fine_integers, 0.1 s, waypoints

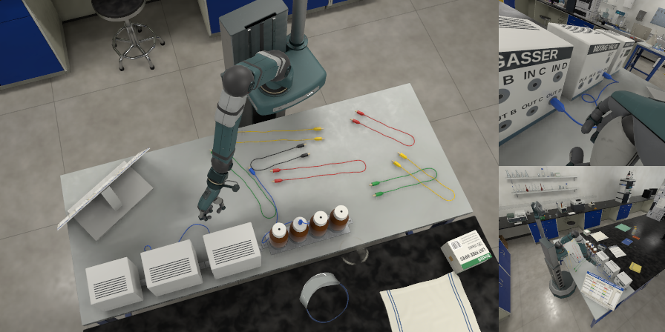R 369 -440 63, 37 6 -93, 8 -100 -3, 13, tips 18 27 106, 18 67 108, 7 43 74. Base. Camera 1017 -587 1943, -37 18 -91, 49 87 -3
36913,-43959,6317,-30406,-1123,-5870,1333,1759,2673,10592,1751,6671,10755,653,4341,7396,0,0,0

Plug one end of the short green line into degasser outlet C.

36933,-43961,6309,-30416,-1092,-5842,1322,1767,2666,10592,1752,6677,10750,654,4378,7345,-916,-2,74
